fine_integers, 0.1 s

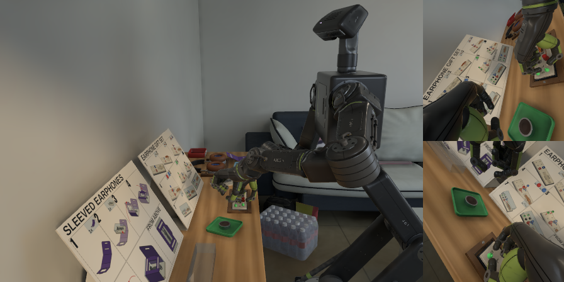R 380 72 24, 7 3 -100, 90 43 8, 7, tips 17 31 106, 18 63 108, 7 43 74, -10 40 65, -21 39 59. L 436 222 109, 34 0 -94, -62 75 -22, 7, tips 18 -31 107, 18 -63 108, 6 -43 74, -10 -40 66, -21 -40 59. Base. Camera 310 1217 567, 15 -96 -25, -99 -15 -3
38007,7211,2406,16508,26220,1024,668,1707,3131,10596,1815,6258,10761,656,4341,7353,-966,4034,6508,-2138,3943,5908,43627,22153,10942,-9848,26348,-1721,680,1770,-3131,10652,1797,-6277,10810,649,-4345,7419,-979,-4014,6569,-2102,-3950,5915,0,0,0

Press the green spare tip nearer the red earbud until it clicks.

36750,6878,2506,16502,26224,981,675,1707,3137,10595,1811,6261,10765,656,4347,7374,-1041,4019,6592,-2062,3913,5859,43618,22160,10935,-9844,26344,-1701,647,1777,-3144,10682,1795,-6284,10805,645,-4345,7429,-986,-4014,6533,-2076,-3953,5917,6,4,1
